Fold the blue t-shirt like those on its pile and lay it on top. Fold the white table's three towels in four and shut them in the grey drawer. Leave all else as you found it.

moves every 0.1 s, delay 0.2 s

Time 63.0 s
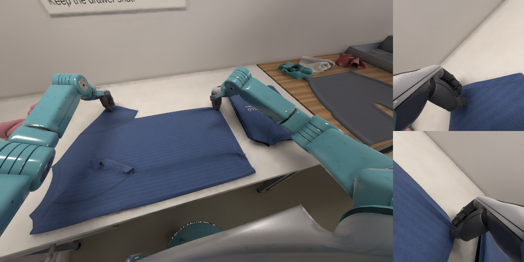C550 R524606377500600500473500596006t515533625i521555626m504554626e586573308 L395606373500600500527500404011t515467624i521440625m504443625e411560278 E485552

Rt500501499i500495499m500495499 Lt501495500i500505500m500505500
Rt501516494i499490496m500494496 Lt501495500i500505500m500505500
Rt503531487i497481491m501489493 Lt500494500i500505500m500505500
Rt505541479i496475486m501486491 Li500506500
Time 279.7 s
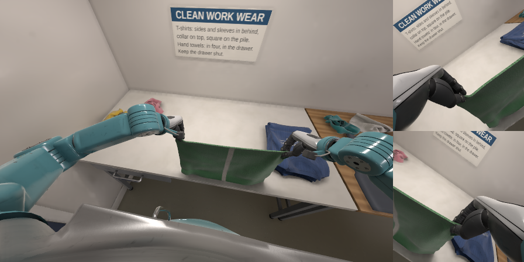C548 R582604317483598504517499599000t516538624i522549625m504549626e628571231 L485604334517598498483501402000t513460624i522451625m505451625e403576294 E510550

R505517523503500499500 L504518523503500499500e504503501
R505516523502500499500 L504516522503500499500e505502502
R504515524502500499500 L504514524503500499500e508503503
R505514525503500500500 L505514526e510503504
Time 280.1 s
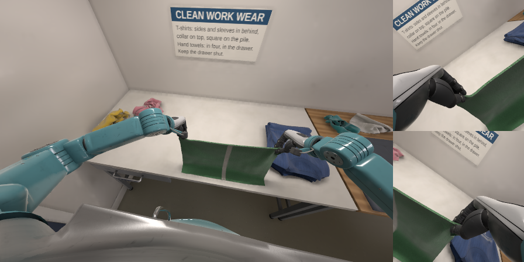C548 R584612327484598507517496598000t516538624i522550625m504549626e623577235 L487612343518598500483504402000t513460624i522451625m505451625e405578294 E510550

R505512526503500500500 L505513527503500500500e511503505
R505511528 L505511527503500500500e512502506
R505509528502501499500 L505510527503499499500e512502506
R505506524503501499500 L504507524
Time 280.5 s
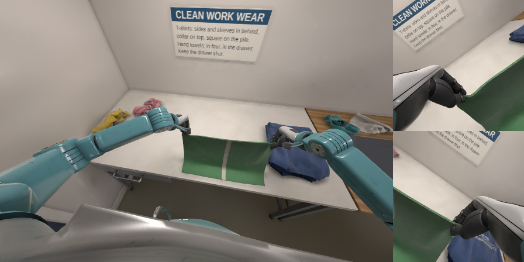C548 R586618338484598510517492598000t516538624i522550625m504549626e619581241 L488618355518598504482507402000t513460624i522451625m505451625e409579296 E510550

R504504518 L503504518
R502501509 L501501509501500500500
hold
L500499500
